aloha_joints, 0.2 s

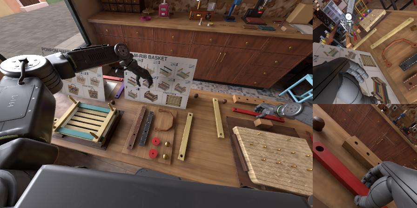R joints 86 72 -122 64 116 -21 -14, 523 -578 14, 0 0 -100, 99 -13 0, 22, tips 13 22 104, 18 56 105, 3 56 105, -11 55 103, -23 54 92. L joints 94 38 -103 77 129 -60 -65, 562 121 151, 0 0 -100, 2 100 0, 39, tips 12 -13 105, 18 -65 106, 3 -65 106, -11 -65 102, -23 -67 92. Torso joints 707. Base. Camera 128 6 569, 59 6 -80, 10 -99 0
[1.633, 0.655, -1.798, 1.339, 2.249, -1.050, -1.133, 0.48, 0.012, -0.013, 0.105, 0.018, -0.065, 0.106, 0.003, -0.065, 0.106, -0.011, -0.065, 0.102, -0.023, -0.067, 0.092, 1.496, 1.261, -2.131, 1.115, 2.030, -0.360, -0.238, 0.27, 0.013, 0.022, 0.104, 0.018, 0.056, 0.105, 0.003, 0.056, 0.105, -0.011, 0.055, 0.103, -0.023, 0.054, 0.092, 0.707, 0.000, 0.000, 0.000]

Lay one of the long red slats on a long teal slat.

[1.633, 0.656, -1.798, 1.341, 2.248, -1.049, -1.132, 0.49, 0.012, -0.013, 0.105, 0.018, -0.065, 0.106, 0.003, -0.065, 0.106, -0.011, -0.065, 0.102, -0.023, -0.066, 0.092, 1.595, 1.300, -2.160, 1.173, 1.922, -0.411, -0.149, 0.08, 0.012, 0.033, 0.101, 0.018, 0.051, 0.104, 0.003, 0.054, 0.104, -0.011, 0.052, 0.102, -0.023, 0.053, 0.092, 0.707, 0.000, 0.000, 0.000]
